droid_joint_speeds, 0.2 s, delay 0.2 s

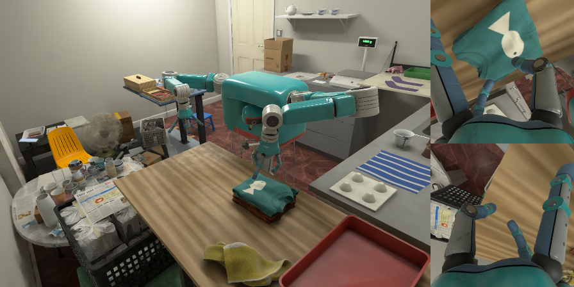R joints 75 71 -62 132 97 -91 3, 334 -241 146, 0 -1 -100, 26 97 -1, 30, tips 0 -22 124, 90 0 114, 0 21 123, -96 0 109. L joints 98 95 -91 126 -70 76 -26, 353 343 180, 1 -11 -99, 30 -95 11, 44, tips 0 28 123, 98 0 107, 0 -30 123, -98 0 106. Torso joints 473. Base. Camera 1027 943 760, -53 -71 -46, -78 62 -7

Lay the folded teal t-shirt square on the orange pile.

[0.00, 0.00, 0.00, 0.00, 0.00, 0.00, 0.00, 0.76, 0.000, 0.000, 0.000, 0.000, 0.000, 0.000, 0.000, 0.000, 0.000, 0.000, 0.000, 0.000, -0.08, 0.17, -0.04, 0.04, -0.08, -0.02, 0.46, 0.65, 0.000, 0.000, 0.000, 0.000, 0.000, 0.000, 0.000, 0.000, 0.000, 0.000, 0.000, 0.000, 0.000, 0.000, 0.000, 0.00]
